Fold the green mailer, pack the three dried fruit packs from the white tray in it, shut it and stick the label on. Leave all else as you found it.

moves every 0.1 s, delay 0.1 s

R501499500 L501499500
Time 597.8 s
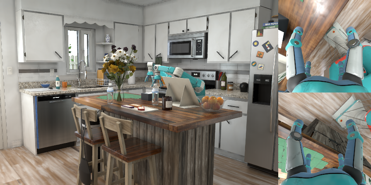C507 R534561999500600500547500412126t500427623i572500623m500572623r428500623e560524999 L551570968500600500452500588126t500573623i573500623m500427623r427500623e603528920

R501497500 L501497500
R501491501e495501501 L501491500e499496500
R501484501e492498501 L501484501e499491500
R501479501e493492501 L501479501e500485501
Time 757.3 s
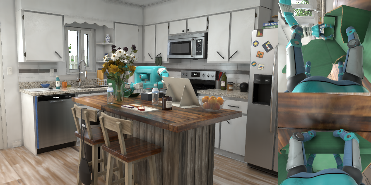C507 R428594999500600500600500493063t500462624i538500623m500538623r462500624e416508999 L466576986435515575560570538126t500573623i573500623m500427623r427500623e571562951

L495499508
L503498499r501500500
Rt500501499 L509496491502500501500
Rr501500499 L511492488503500502500
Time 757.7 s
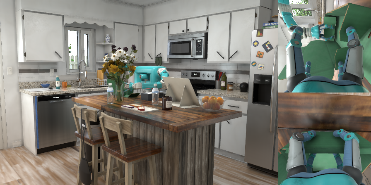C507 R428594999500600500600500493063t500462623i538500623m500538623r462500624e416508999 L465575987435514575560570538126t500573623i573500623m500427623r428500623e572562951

L510487489503500503500
L506482494504500504500
Ri499500499 L502480500505501504500
L497484506505501504500
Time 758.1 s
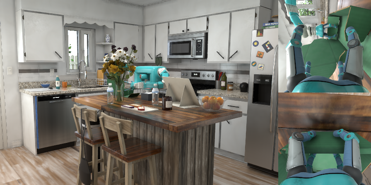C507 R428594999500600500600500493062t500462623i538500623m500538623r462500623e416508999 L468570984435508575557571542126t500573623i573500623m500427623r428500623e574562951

L493490510504500504500
L492496511503500503500
Ri499500500 L493498510
L496499506501500501500
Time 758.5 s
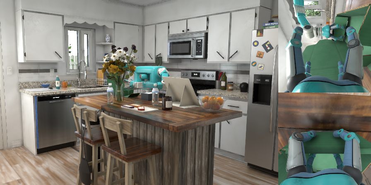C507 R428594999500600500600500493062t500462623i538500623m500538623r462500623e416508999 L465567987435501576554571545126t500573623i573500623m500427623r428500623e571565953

hold
hold
Rt500501500
L501500501
L502503500
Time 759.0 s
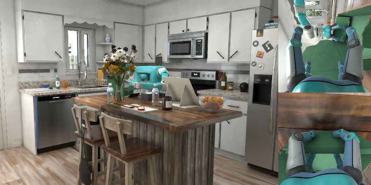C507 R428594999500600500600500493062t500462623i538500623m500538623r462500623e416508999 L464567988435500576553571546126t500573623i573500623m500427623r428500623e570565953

Rt500500501i499500501 L503507500
L503507500
L501505501
L500503501
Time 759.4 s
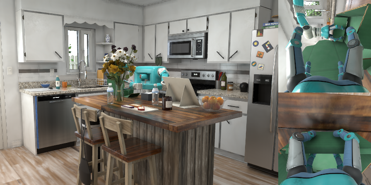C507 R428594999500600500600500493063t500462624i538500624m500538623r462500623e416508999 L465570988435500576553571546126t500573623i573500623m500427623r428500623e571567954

Rm500499501 L501502501
hold
Rt500501499 L501499500
Rm500499500
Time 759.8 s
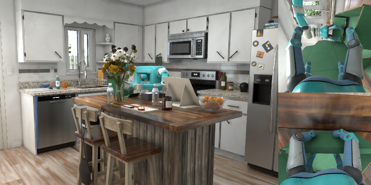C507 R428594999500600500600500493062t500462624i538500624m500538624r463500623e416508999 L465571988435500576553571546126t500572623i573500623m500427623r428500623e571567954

hold
Ri499500499 Lt500496500i496500500m500505500r504500500
L500501500t500488500i488500500m500512500r512500500
Rm500499499 L500503500i488500500
L501503501t500490499i489500499m500511499r511500499
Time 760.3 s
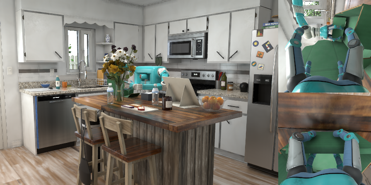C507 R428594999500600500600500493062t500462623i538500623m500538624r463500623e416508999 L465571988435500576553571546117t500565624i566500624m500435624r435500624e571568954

L501502501t500494499i491500499m500509499r509500499
L501502501t500495500i496500500m500504500r504500500
L501502501
L501502501t500490502i476500499m500524499r523500499
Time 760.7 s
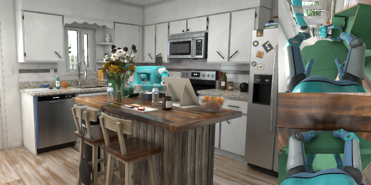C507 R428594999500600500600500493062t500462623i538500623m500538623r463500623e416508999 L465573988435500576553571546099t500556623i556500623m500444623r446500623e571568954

Rr499500500 L501502501t500474498i454500490m500546490r544500489
L500502501t500461491i443500477m500557477r555500477
L500500501t500507499i515500501m500485501r483500501
L501500501i535500506
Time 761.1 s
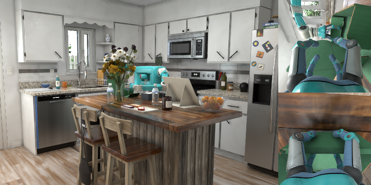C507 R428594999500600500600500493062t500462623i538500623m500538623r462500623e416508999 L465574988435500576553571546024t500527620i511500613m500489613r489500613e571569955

L501501500m500457510r457500510
Ri500500501 L501501500
L500503500m500492499r485500498
Lr485500498
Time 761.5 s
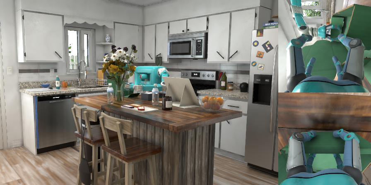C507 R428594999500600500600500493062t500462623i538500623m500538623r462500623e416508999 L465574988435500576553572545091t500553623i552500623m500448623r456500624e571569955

L500504500i501500500r484500498
Ri500500499 Lr483500498
Rt500500501 Lr483500497
Lt500502499r483500497
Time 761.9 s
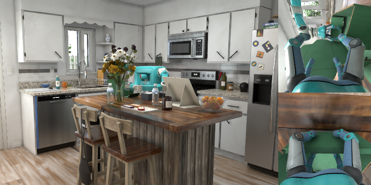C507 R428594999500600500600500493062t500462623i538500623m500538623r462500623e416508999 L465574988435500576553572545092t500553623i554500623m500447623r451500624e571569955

Rm500499501 Lr483500497
Lr484500497
Lr484500497
Rt500500499 Lr485500496
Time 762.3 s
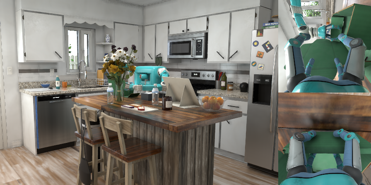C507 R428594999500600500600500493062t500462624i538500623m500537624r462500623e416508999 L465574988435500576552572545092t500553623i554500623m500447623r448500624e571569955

Lt500503500
Rm500500499
hold
hold
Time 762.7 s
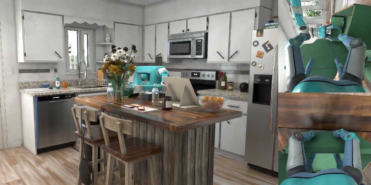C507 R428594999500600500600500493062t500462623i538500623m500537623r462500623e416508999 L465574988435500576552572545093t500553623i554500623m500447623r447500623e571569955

L498504502r486500497
L497503504
L496503505t500502500e497505503
L496502505e497505503
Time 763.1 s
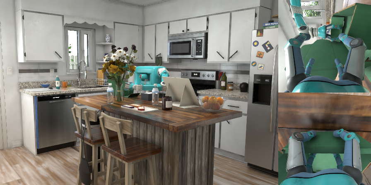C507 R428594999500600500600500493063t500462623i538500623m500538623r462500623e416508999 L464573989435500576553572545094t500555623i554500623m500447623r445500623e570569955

L497500503e498503502
L499497501t500500501r489500497
L500494500t500499500
L502492500t500498500r494500498
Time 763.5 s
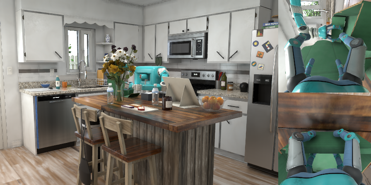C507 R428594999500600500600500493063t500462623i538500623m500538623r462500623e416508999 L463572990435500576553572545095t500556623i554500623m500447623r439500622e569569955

L502493500r498500500
Lr507500502
Lr510500502
Rm500499500 Lr510500502
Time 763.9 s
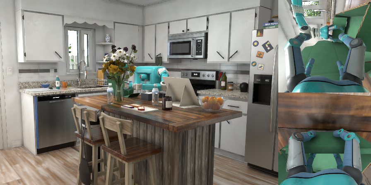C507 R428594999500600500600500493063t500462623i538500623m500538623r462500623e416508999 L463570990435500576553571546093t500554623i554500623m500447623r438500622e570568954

Rm500499501 Lt500506500i506500500m500494500r501500501
L502497499t500514500i514500500m500485500r489500501
L503496498501500501500t500515501i518500500m500481500r483500500
L503496498
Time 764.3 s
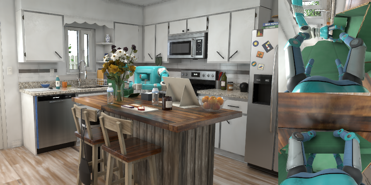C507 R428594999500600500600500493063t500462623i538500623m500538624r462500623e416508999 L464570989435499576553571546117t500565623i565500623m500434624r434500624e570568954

L502497499t500507500
L502496499
L502496499t500503499
Rm500499499 L502496499
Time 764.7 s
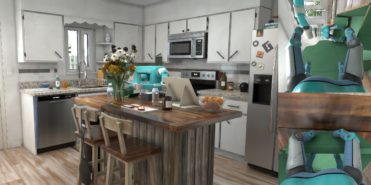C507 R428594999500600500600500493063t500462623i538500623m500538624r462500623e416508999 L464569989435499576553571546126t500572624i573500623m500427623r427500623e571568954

L502496499
hold
L502497500
L502497499501500501500
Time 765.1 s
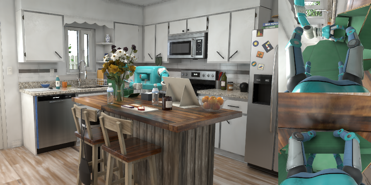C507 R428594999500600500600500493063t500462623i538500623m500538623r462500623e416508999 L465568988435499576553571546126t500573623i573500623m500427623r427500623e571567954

L503497498502500501500
hold
hold
hold
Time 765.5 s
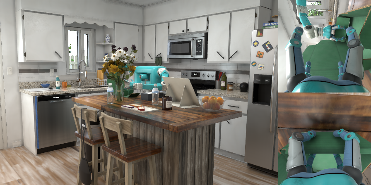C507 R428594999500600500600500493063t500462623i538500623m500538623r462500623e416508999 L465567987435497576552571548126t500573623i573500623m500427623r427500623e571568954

L502503499500497501500
L503507498501495502500
Rm500498500 L503507499
L501504501
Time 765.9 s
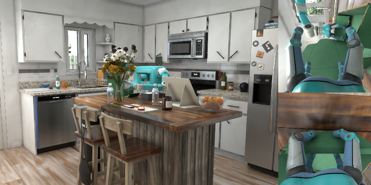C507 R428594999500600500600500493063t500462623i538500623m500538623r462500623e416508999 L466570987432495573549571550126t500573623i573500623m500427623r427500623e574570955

L498502502500502500500
L497501504500504500500
L497502504500504500500
L498504503
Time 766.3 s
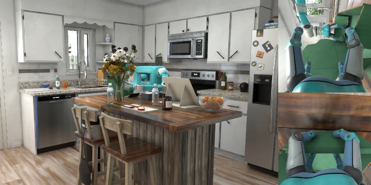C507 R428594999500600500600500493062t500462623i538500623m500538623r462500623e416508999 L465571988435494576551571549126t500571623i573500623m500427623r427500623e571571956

L500505501
L500505500t500503499
hold
Rm500499500 L501504501t500505498
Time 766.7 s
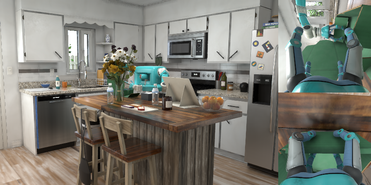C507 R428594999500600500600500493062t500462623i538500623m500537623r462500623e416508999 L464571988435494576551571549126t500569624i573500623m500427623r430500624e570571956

Lt500506498r496500498
Lr495500498
L501504501t500500498i495500500m500505500r500500498
L501506501500501499500t500498499m500510500r502500499
L501507500500501498500i495500500r502500499
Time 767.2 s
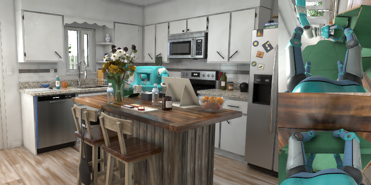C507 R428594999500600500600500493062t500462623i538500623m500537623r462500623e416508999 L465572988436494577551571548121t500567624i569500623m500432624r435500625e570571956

L501507500499501498500t500498499i496500500m500504500r501500499
L501507501499500498500t500499499i495500500m500502500r500500499
Rt500501500m500500501 L500507501499500498500t500500499r498500498
L500507500499500498500t500497501i490500502m500510502r505500500
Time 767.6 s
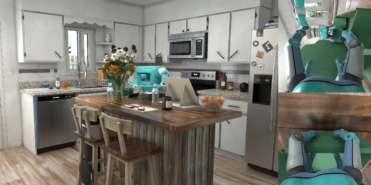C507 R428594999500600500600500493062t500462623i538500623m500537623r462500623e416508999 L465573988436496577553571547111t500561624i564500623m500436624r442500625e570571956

L500506500t500481501i467500500m500535499r528500498
L501506500t500468498i451500493m500550493r543500491
Ri499500500m500500499 L501503501500500499500t500478498i467500496m500532496r527500496
Lt500511498i516500499m500483499r481500499
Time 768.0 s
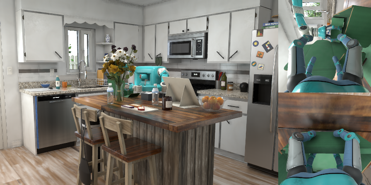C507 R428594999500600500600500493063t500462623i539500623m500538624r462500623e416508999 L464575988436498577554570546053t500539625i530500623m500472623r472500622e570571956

Ri499500501 Lt500528499i538500502m500461502r460500502
Rr501500500 Li537500501
Ri498500500 L500499500500500500500t500515499m500479499r470500498
Rm500498499 Lt500512499r473500496
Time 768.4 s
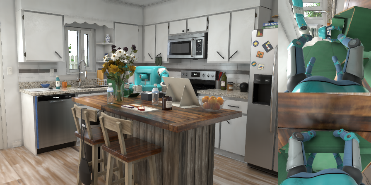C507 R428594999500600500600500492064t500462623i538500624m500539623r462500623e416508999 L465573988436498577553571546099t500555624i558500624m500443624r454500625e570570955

R500499500 Lt500511498r474500494
Lt500510498r476500493
Rt500502500m500498500 Lt500510497r477500492
Rm500497500 Lt500510496r479500492
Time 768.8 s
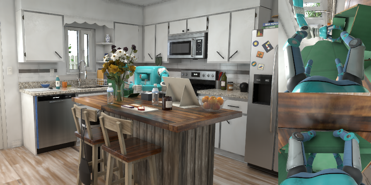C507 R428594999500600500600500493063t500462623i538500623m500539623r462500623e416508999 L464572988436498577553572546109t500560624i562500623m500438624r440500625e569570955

Ri499500500 Lt500510496r481500492
L502513500501500497500t500511497
Rm500497500 L502518500
L502519500501500497500
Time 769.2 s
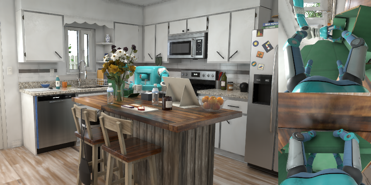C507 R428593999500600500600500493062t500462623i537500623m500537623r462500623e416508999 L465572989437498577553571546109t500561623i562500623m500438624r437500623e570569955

R500500499m500498501 Lt500512497r484500494
Lt500514496r482500493
Lt500516496r481500493
Lt500517495
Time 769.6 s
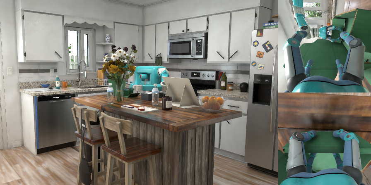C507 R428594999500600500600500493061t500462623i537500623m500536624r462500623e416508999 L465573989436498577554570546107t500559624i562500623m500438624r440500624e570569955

Rm500501500 Lr479500492
L501517500500500499500t500518494
Ri500500499 L501518501499500500500r478500492
L502519501499500501500
Rm500501499 L502520501499500501500t500520493r477500491
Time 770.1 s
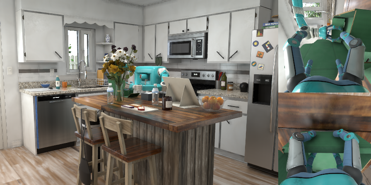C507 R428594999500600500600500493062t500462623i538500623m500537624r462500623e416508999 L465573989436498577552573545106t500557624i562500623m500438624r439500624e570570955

L502520501499500500500
Lt500522493
hold
Lt500520494r476500490
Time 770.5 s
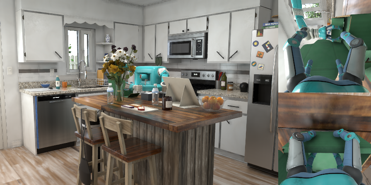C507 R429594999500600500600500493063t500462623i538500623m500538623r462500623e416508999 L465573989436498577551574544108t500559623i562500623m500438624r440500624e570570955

Ri501500500m500497500r503500500
R499500499t500501499m500496500r505500500
R498500500m500500501 Lr475500490
R498501501t500501500r505500501 Lr475500489
R497501501t500505499i493500499m500493498r507500498
R497502501t500516496i477500494m500476492r522500492 Lr475500489
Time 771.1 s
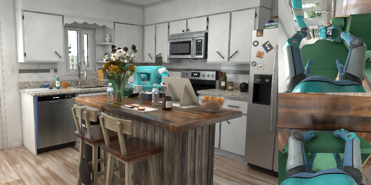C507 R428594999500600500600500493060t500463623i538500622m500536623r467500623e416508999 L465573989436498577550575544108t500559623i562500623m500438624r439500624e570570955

R497502502500501500500t500510498i485500497m500484496r514500495
R497501502t500507499i491500499m500491498r509500498
R498500500t500506499i493500499m500497500r503500501 Lr474500488
R498501499t500506499i492500498m500495499r506500499
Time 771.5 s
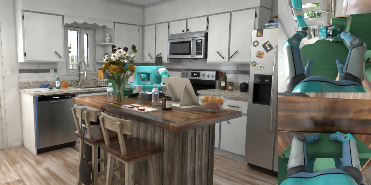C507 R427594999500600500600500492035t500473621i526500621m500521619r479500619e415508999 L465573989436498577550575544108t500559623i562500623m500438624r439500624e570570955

R497501500t500507498i490500497m500493498r508500498 Lr474500488
R497501501t500507499i489500497m500492498r510500497 Lr474500488
R497501501t500507499i489500497m500491498r510500497 Lr473500488
Rt500507498i489500496m500491497r510500496
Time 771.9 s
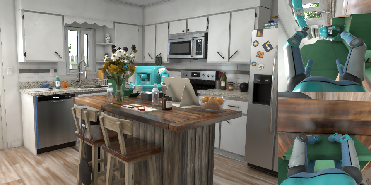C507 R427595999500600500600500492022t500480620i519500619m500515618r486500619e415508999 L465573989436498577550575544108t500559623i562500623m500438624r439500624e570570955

R498501500t500508498i489500496m500491497r510500496
R498500500t500508497i488500496m500491497r510500496
Rt500508497i487500495m500491496r510500495
Ri486500494m500490495r512500494
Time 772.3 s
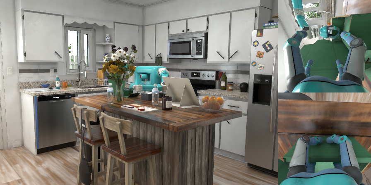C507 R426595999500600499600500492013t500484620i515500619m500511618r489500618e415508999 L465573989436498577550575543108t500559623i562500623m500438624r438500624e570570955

Rt500509496i485500492m500488493r513500492
Rt500509495i484500491m500487492r514500491
Rt500510495i483500491m500486492r515500491
Rt500511494i482500490m500485491r517500490 Lr473500487
Ri481500489m500484490r518500489
Rt500512493i480500488m500483489r519500488
Ri479500486m500482487r520500486
Rt500513492i478500485m500481487r520500485 L500517500t500508498i496500500m500502500r487500494
Rt500514491i477500484m500480485r521500484 L501508500t500494500i488500500m500511500r507500499
Rt500515491i476500484m500479485r522500483 L502496501501501498500t500492500r510500499
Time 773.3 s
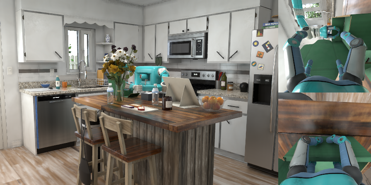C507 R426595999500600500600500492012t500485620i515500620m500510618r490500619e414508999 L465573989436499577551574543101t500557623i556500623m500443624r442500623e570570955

Ri475500483m500478484r523500483 L502486504494505499500t500495500i494500500r505500500
Rt500516489i474500481m500477483r523500482 L501478508486508502500t500499500i497500500r506500500
Rt500517489i473500481m500477482r524500481 L500481510480511504500
Rt500518488i472500479m500476481r525500480 L499488510477512504500t500499500m500501500
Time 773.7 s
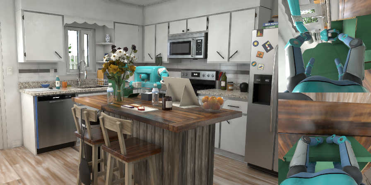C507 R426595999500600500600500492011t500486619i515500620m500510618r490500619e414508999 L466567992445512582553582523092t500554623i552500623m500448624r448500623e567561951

Rm500475480r526500479 L499492510476512504500t500497500
Rt500519487i471500477m500474479r527500478 L499493510476513504500t500495500i491500500m500508500r509500500
Rt500519486i470500476m500473478r527500477 L499494510476513505500t500481499i470500496m500530495r529500496
Rt500520486i469500475m500473477r528500476 L499494511476512505500t500499500i501500500m500500499r499500500
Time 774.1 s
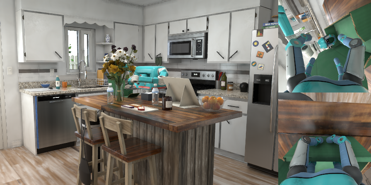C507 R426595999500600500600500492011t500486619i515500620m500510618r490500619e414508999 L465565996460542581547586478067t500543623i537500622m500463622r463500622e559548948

Rt500521485i468500474m500472476r529500475 L499494511476512504500m500493500
Ri468500473m500471475r529500474 L499494511476512504500i516500501
Rt500522484i467500472m500471474r530500473 L499494512476512504500
Rt500522483i466500471m500470473r531500472 L500495512476513505500r497500500
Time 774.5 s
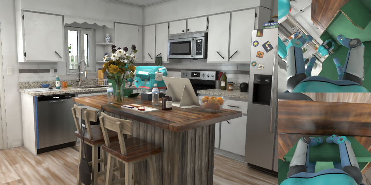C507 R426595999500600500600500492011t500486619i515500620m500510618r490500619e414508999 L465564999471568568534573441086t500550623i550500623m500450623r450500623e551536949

Rt500523483i466500470m500469472r531500471 L499495513476513505500e482479505
L499496515476512504500
L498497517475512504500
L498500520476512504500
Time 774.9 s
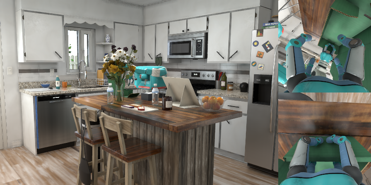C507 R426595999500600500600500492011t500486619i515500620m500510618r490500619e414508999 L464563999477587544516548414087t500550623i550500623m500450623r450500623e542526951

L496504527478511504500
L494509534480510504500
L492513539483509503500
L491516541486507502500
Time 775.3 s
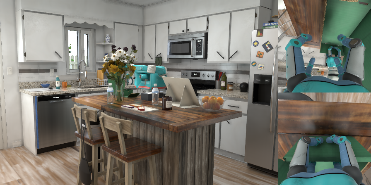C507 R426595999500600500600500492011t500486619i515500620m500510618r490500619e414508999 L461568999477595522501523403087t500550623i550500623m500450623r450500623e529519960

L491517542487506502500
L491517541488506503500
L490518535490506503500
L489518527492505502500
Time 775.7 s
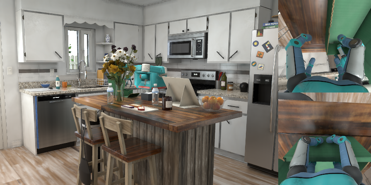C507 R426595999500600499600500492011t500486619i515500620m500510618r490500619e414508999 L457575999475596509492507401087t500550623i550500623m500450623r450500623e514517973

L487519516495502501500
L487519505
L491512500
hold
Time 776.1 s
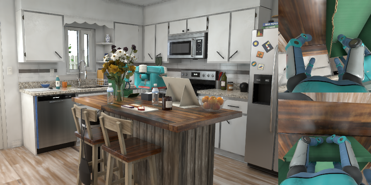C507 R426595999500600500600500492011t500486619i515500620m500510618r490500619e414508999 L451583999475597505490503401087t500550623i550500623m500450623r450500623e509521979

hold
hold
L499499501500501501500
L497499502
L498502502
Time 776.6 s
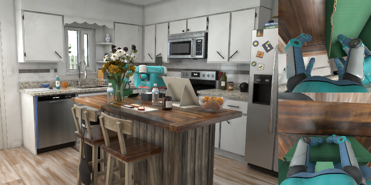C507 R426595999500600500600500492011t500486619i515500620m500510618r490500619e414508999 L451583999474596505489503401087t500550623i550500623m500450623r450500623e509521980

L499505501
L500506501
L501505500
L501505500499500500500
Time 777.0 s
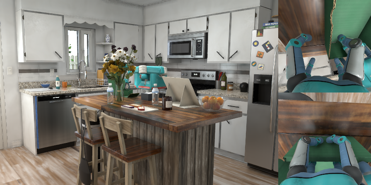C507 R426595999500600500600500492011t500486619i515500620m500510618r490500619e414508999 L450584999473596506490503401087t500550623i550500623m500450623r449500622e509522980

Lr500500501
hold
hold
L501506500r501500502
L501509499
